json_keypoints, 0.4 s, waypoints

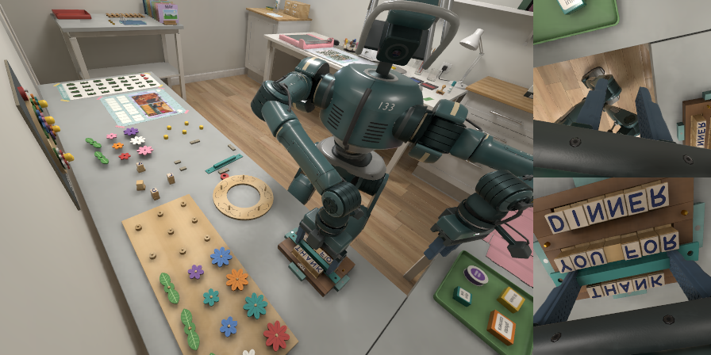R 470 89 45, 0 0 -100, 26 97 0, 99. L 332 331 128, 1 1 -100, 76 -65 0, 34. Base. Camera 864 122 598, -66 -35 -66, -57 82 13
{"right": {"points": [470.4, 89.4, 164.7, 455.1, 31.4, 44.9, 485.7, 146.2, 44.5]}, "left": {"points": [331.1, 329.9, 248.0, 352.6, 313.5, 128.0, 311.5, 348.5, 128.0]}, "base": [0.0, 0.0, 0.000]}

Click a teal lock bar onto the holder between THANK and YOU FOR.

{"right": {"points": [470.4, 89.3, 156.9, 456.4, 35.7, 37.1, 484.7, 141.9, 36.7]}}
